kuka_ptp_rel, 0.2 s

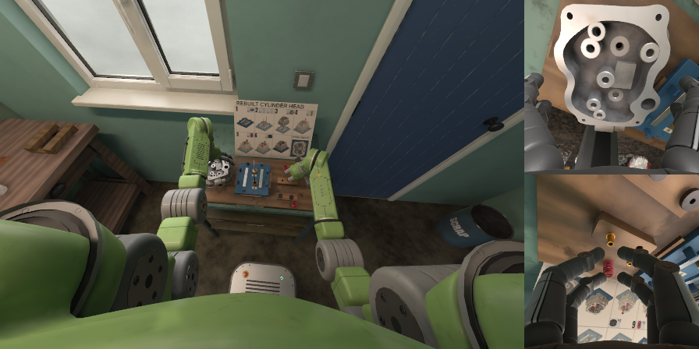R joints -7 -17 60 57 161 93 39, 565 -101 89, 34 20 -92, -50 87 0, 14, tips 18 -15 146, 18 15 147, -18 15 146, -18 -15 146. L joints 9 3 63 28 140 117 -110, 561 277 104, -1 1 -100, 47 -88 -1, 126, tips 18 86 139, 18 -86 139, -18 -86 139, -18 86 139. Torso joints 830. Base. Head 5 58. Camera 103 7 813, 53 5 -85, 9 -100 0

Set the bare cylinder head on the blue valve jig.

R: GRIP(14.3)
L: PTP_REL {A1 0.02, A2 0.32, A3 -1.54, A4 0.14, A5 0.87, A6 -1.61, A7 0.86}
L: SET_thumb({thumb_x 0.0, thumb_y -1.4, thumb_z 0.7})
L: SET_index({index_x 0.0, index_y 3.5, index_z 1.3})
L: SET_middle({middle_x 0.0, middle_y 3.3, middle_z 1.3})
L: SET_ring({ring_x 0.0, ring_y -2.3, ring_z 1.3})
